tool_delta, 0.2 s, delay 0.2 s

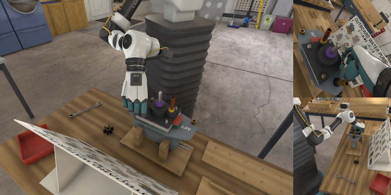R -16 370 400, -1 100 0, 2 0 -100, 2, tips 17 34 106, 21 58 107, 6 44 71, -10 40 63, -21 39 56. Base. Camera 562, 1 61 79, 100 -1 0

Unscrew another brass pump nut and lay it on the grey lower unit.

R500499500500500542506t501495501i497504500m500500502r500500502l500500502
